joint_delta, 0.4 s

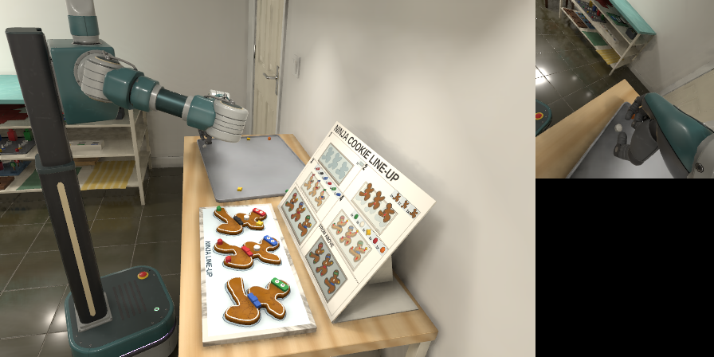R joints 72 40 -89 112 84 -50 -19, 421 36 24, -1 0 -100, 4 100 0, 14, tips 17 26 107, 18 67 108, 6 43 74, -10 40 66, -21 39 59. Torso joints 686. Base. Camera -67 -1187 554, 48 74 -46, 85 -52 5

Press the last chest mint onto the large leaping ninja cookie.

R480488492482483514493501t500500500i500500500m500500500l500500500 B500500500
